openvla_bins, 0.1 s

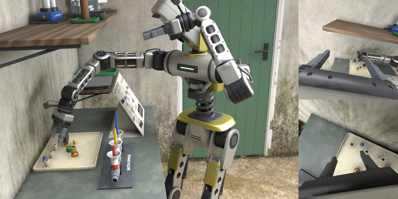R -420 172 1462, -29 96 4, -65 -23 72, 71. L -9 -232 1164, -95 30 7, -2 -27 96, 110. Base. Camera 1529, -3 -95 -32

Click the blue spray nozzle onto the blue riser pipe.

113 135 136 128 135 131 165 128 128 128 128 128 128 255 128 128 128
